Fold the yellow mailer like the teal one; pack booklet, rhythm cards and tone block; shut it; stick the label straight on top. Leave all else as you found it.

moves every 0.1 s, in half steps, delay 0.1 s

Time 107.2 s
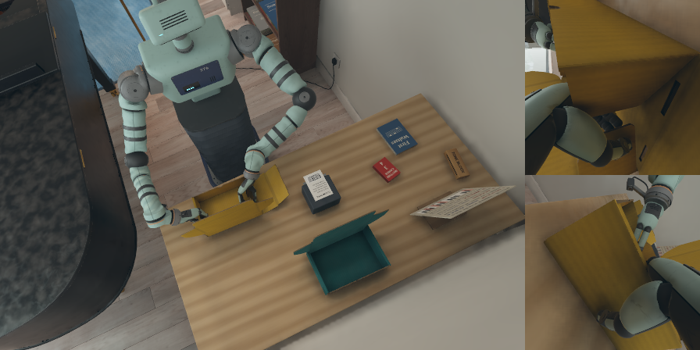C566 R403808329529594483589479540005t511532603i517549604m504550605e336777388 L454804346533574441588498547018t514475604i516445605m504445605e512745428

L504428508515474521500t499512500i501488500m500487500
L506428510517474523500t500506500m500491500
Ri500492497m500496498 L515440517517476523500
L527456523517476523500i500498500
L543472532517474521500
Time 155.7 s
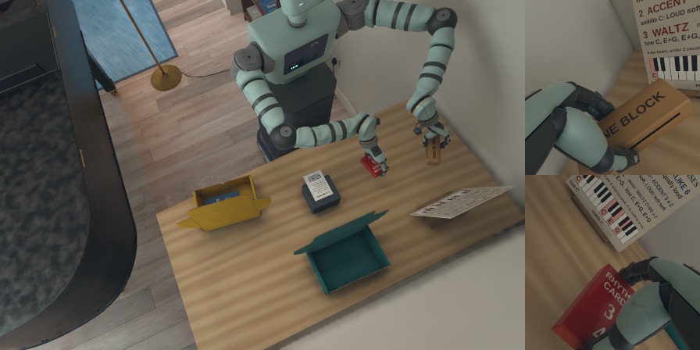C566 R576787376501600499556499417081t514491603i517591602m503590605e491734383 L627773387496597477402501521039t513487604i518435605m503434605e628707470

R412470490502504502500 L406472504498530502500
R410474490502504502500 L404476503498530502500
R408480488502504502500 L404478503500532500500
R406484488500504502500 L404478505500532500500t501478495
R406486490500504502500t497522502i499480504m500480501 L404480505498532500500
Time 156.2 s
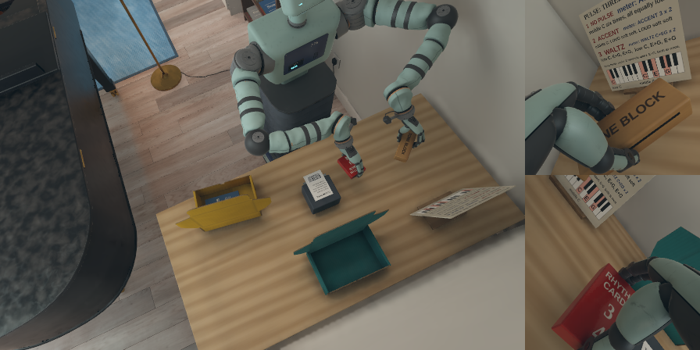C566 R552781373500600500553500415081t514490603i518591602m504590605e469729375 L602767387490597478412502548039t514487604i518435605m503434605e626703468

R410486490502504500500 L408480504498530500500
R428488493502504500500 L426484504498524500500
R448492496 L448488504500516502500
R472496497t497521502m501480501 L474492503500510502500
hold
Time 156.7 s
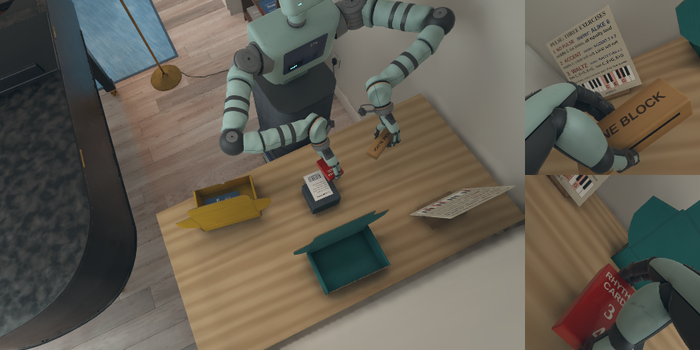C566 R533779371501600500551500414081t513490603i517591602m503590605e449725374 L582763388485597480425502566039t513487604i518435605m503434605e623701463

hold
hold
hold
hold
Rt497520502i500479504
R498496502
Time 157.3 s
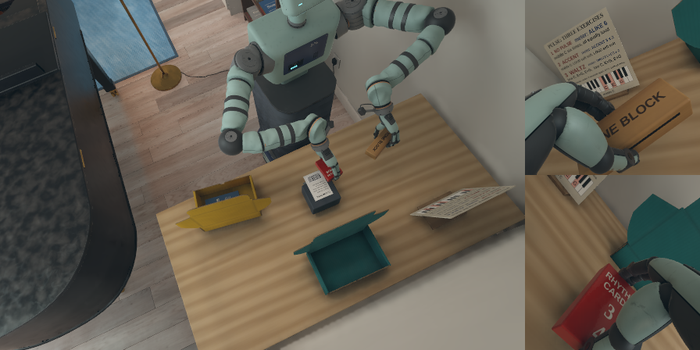C566 R533779370500600500551500414081t513490603i518591602m503590605e448725374 L582763388485597480426502567039t513487604i518435605m503434605e623701463

hold
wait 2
B499494497
B497484492
B494474487
B492464483
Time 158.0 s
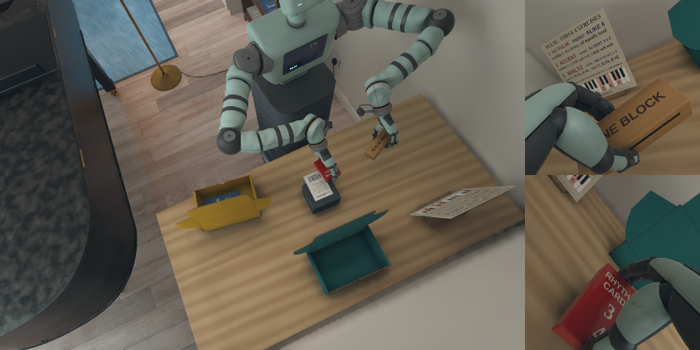C566 R530779370499600500550500413081t513490603i518591602m504590605e443725374 L579764387484597480427502568039t513487604i518435605m503434605e619701461

Rt498519502m500479501 B490455478
B488447474
B486442471
B486439470
B486437469
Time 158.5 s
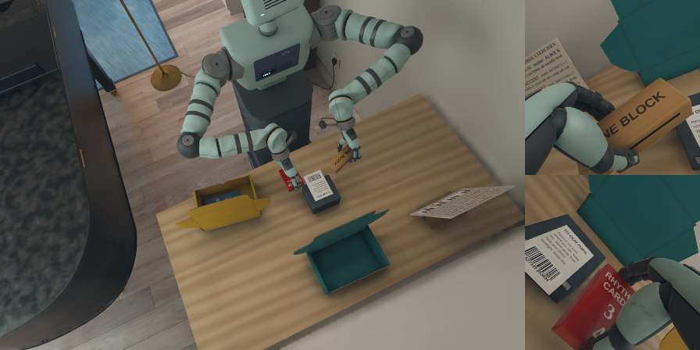C566 R492779361500600500542500409081t513490603i518591602m504590605e407725373 L542763374483597482433502574039t513487604i518435605m503434605e590701444

B485437469
L498496502 B485439470
B487443472
B489449474
B490457478
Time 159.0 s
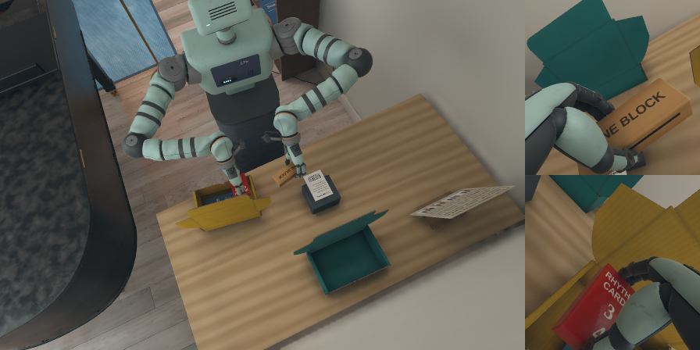C566 R442779355501600500531500405081t513490603i518591602m504590605e360725377 L493763362481597484442502581039t513487604i518435605m503434605e550701426

B492466483
B495476489
B497487494
hold
hold
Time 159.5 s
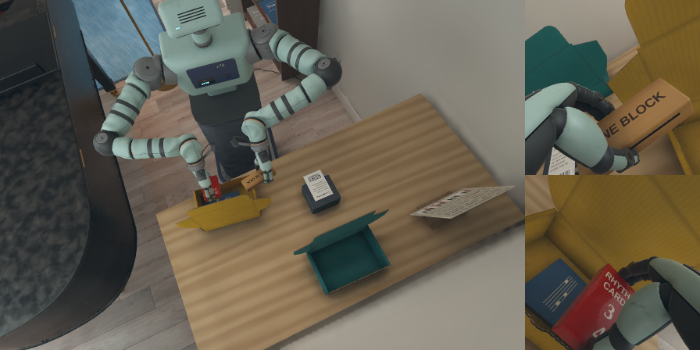C566 R417779354501600500526500403081t513490603i518591602m504590605e338725380 L469763358480597485447502585039t513487604i518435605m503434605e530702419

hold
hold
Rt499519502i499478504m500478501
hold
hold
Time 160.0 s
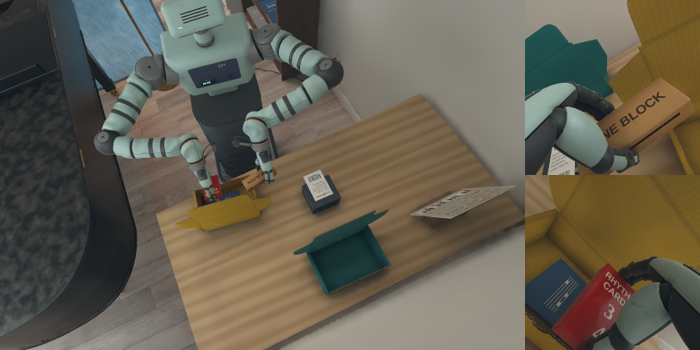C566 R418779354500600500526500403081t513490603i518591602m504590605e337725381 L470763358480597485447502585039t513487604i518435605m503434605e530701419

hold
R493506482
R482518461502500502500
R476522453
R478526455502502500500
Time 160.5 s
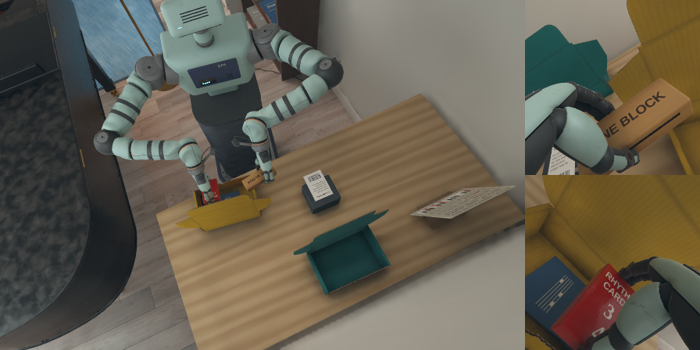C566 R416781350500600501526501403081t514489603i518591602m503590605e336726381 L470763358480597485447502585039t513487604i518435605m503434605e530701419

R488550465
R501574478500500500500
R505576488
R502564494
R502544500
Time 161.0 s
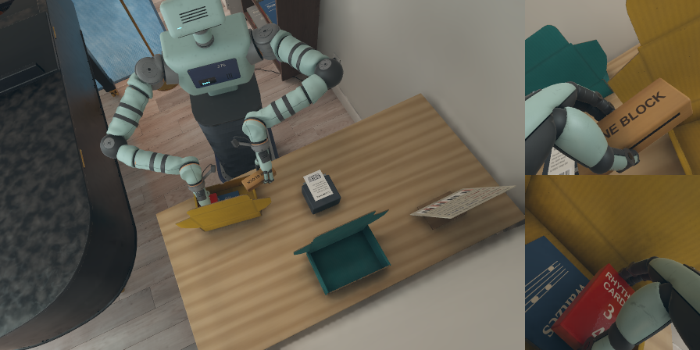C566 R414797340499600503525503403081t514489603i518591602m503590605e338736382 L470763358480597485447502585039t513487604i518435605m503434605e530701419

R502528504t497515503i500483504m501485502
R500512504t499505501i500494502m500495501
Rt501500500i500501500m500501500
R500498502t501500500i500502499m500502499
Rt500499500i500502499m500502499
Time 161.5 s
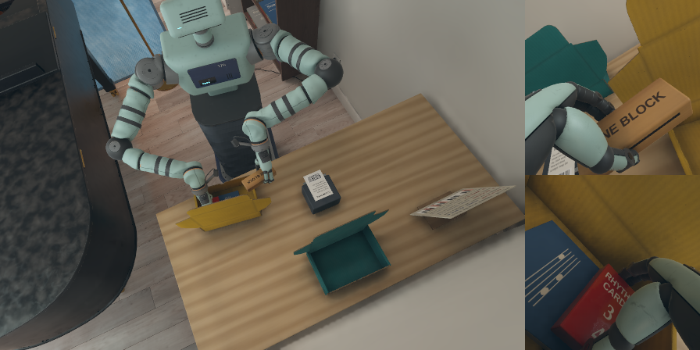C566 R414804340499600502525502403081t514488603i518592602m503591606e339740383 L470763358480597485447502585039t513487604i518435605m503434605e530701419

Rt500498499i500502498m500502498
Rt500497498i500506496m500505496
Rt499495497i500507496m500504497
R500492502t499497498i500505497m500502499
R500466502t499499499i500501500
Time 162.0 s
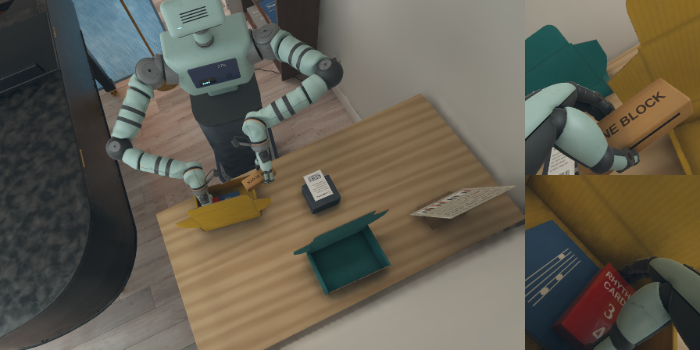C566 R414805340499600502525502403081t514484601i518598598m503595602e339740383 L470763358480597485447502585039t513487604i518435605m503434605e530701419

R500438504i500498502e496460492 L496498502500502500500
R497414514t499501500i500496502 L474514499502514500500
R489404521500500498500t499502501i500498501m500497501 L450532496504524502500
R465424516501504484500t500504502i500495503m500494503 L440540493504530502500
R440454505503508470500t500503502i500497502 L436542493504530502500
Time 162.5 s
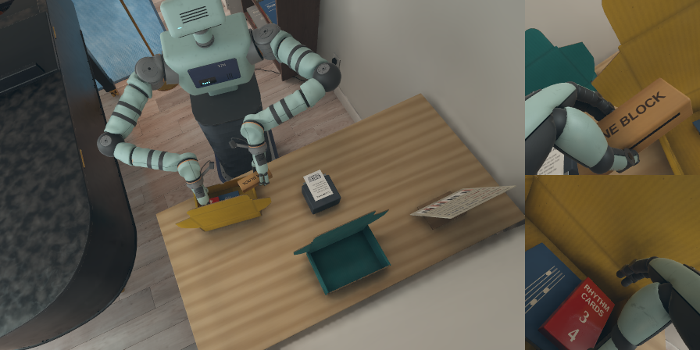C566 R413788342500600502525502403081t513483600i518597599m503595602e335730382 L464767357478597489455500589039t513487604i518435605m503434605e527705416

R426468500504510464500t500503502i500496503 L434544489504526502500
R424470500504510464500i500495503 L435544485502520500500
R426472500502510464500t500503502i500495503 L435542481500512500500
R430472499502510464500t500507502m500498500 L441548477
R438474491504510464500t500502501m500501500 L467566476e455550480
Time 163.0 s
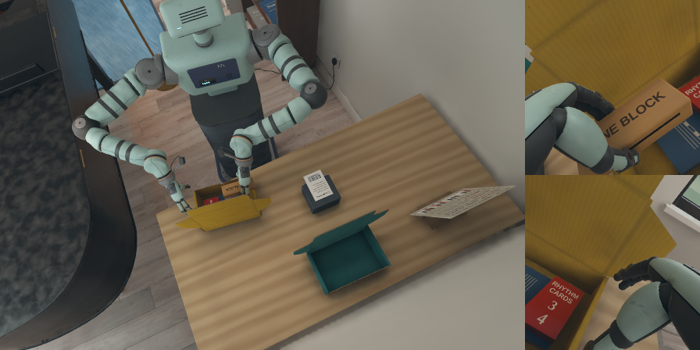C566 R395778343532595503516497401081t513487602i518591603m503590605e312723399 L446780353476597497475497597039t513487604i518435605m503434605e517716408

R447478481504510464500m500501500 L493582480e474556491
R459484470502510464500t500499500m500501500 L505576486
R468486460502510464500 L506564494
R472486459502508462500 L504544498
R474490457502510462500 L502528502t501483497i499510499m500506499
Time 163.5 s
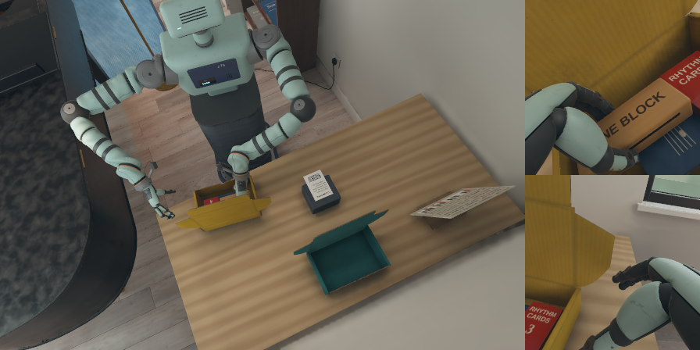C566 R382773335562578501506496400081t513490603i518589604m503590605e304718409 L442800348476597497475497597039t513487604i518435605m503434605e509730405

R476490453502512464500 L502512504t500494500i500503500m500502500
R480492451500510466500 Lt500501500i500499500m500499500
R486494451500510464500 Lt500501500i500499500m500499500
R490494451502510464500 Lt500501500i500498500m500498500
R496496460501508470500 Lt500502500i500498500m500498500
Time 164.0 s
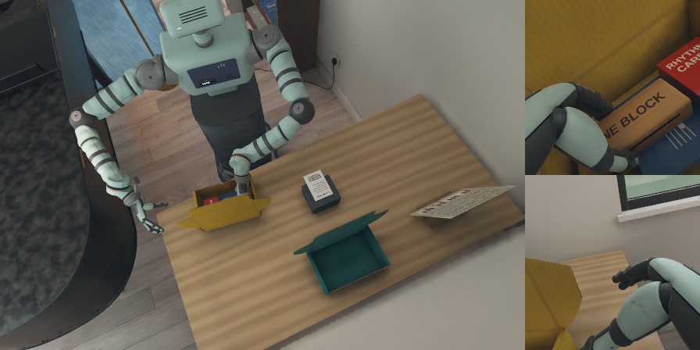C566 R376770321585552495495498400081t513490603i518589604m503590605e304732409 L442804348476597496475497597043t513489605i518433605m503433605e509733405

R499498472501508478500 Lt500506500i500495500m500494500
R501496488 Lt500505500m500495500
Lt500503500i500497500m500498500
R502496502498500500500
hold
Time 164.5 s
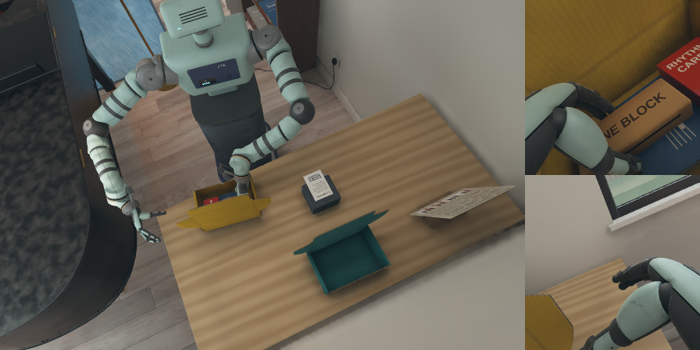C566 R375770314592538491490501400081t513490603i518589604m503590605e308744408 L442804348476597496475497597053t513494605i518428605m503428605e509733405

R502496502 Lt500499500
hold
hold
R504494504 L504498502
R506494504 L504498500
hold
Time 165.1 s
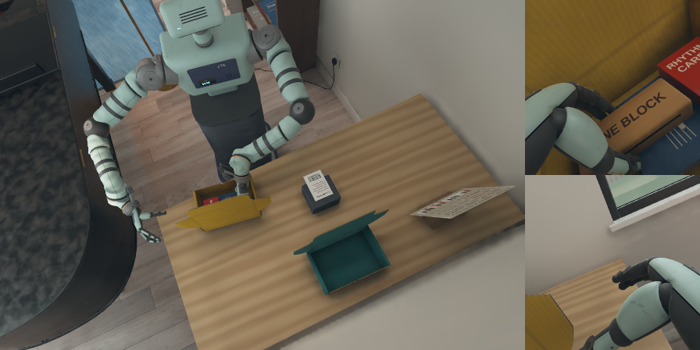C566 R376770314592538491490500400081t513490603i518589604m503590605e308744408 L443804348476597496475497597052t513493605i518428605m503429605e509733406

hold
hold
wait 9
Re506512498
Re512534503
R502496502e518552507
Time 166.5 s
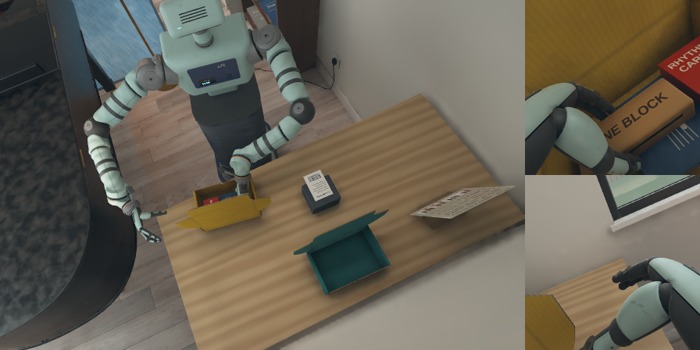C566 R376769314592538491491500400081t513490603i518589604m503590605e308745408 L443804347476597496475497597052t513493605i518428605m503429605e509733406

R502496502e526564509
Re534570508
Re544574508
Re556576505
Re558566501
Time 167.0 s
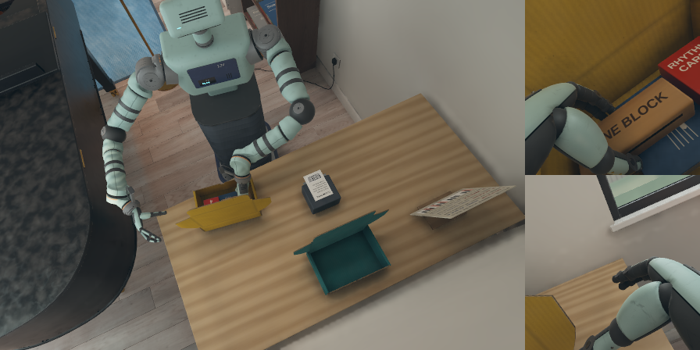C566 R376769314592538491491500400081t513490603i518589604m503590605e315762411 L443804348476597496475497597052t513493605i518428605m503429605e509733406

R500498502
hold
Re508504496
hold
Rt500501500m500499500
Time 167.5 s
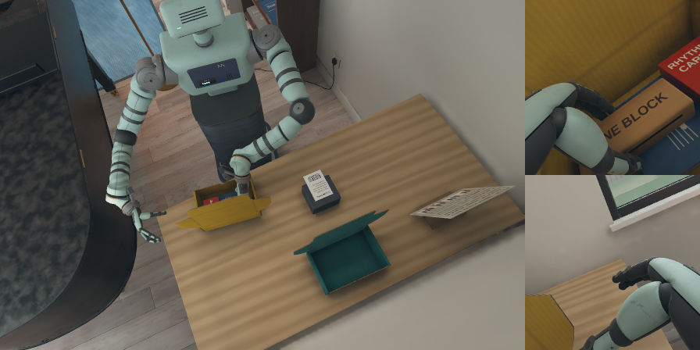C566 R376770314592538491490500400081t513490603i518589604m503590605e323770412 L443804348476597496475497597052t513493605i518428605m503429605e509733406

Rt500506501i500494501m500494500 L502480502
Rt500511501i500489501m500488500 L502456502
Rt500515501i500488501m500488500 L500428510e510452498
Rt500513500i500489500m500488500 L495406522e512434499
Rt500512500i500489500m500488500 L503416516496496508500t500494500i500506500m500506500
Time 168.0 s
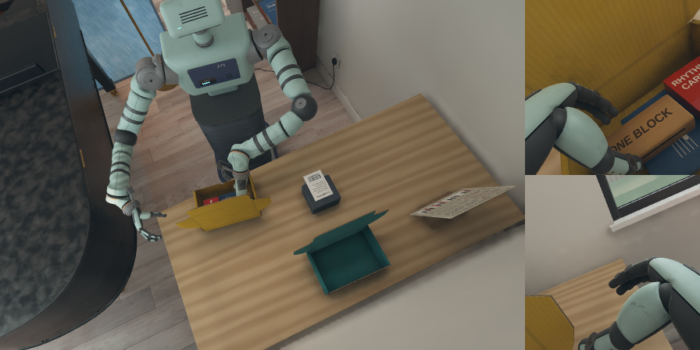C566 R376769314592538491490500400063t513502605i518577606m504578605e323770412 L443793349476597496475498597052t513493605i518428605m503429605e510727405

R502496504t500512500i500489500m500488500 L518448497491492520500t500489500i500511500m500512500
Rt500513500i500489500m500488500 L531470485489490527500t500489500i500512500m500512500
Rt500512500i500488500m500488500 L539478488487488529500t500489500i500511500m500511500
Rt500501500i500499500m500499500 L550478496485488529500t500496500i500506500m500505500
Rt501508498i500493498m500497499 L562478505485490529500t500496500i500504500m500503500
